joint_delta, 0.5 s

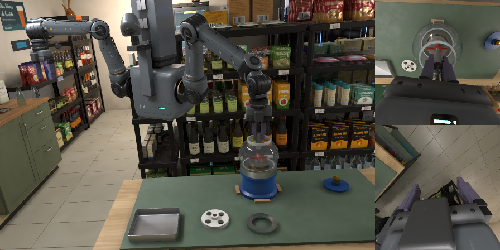R joints 167 -2 145 81 85 81 -129, 428 -345 509, 0 0 -100, 0 -100 0, 94. L joints 158 10 105 116 27 46 146, 211 620 261, -1 0 -100, -35 94 1, 21. Torso joints 755. Base. Camera 1256 967 716, -79 -51 -34, -52 85 -7

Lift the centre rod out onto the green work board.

L544490494374538649492489 B500500500
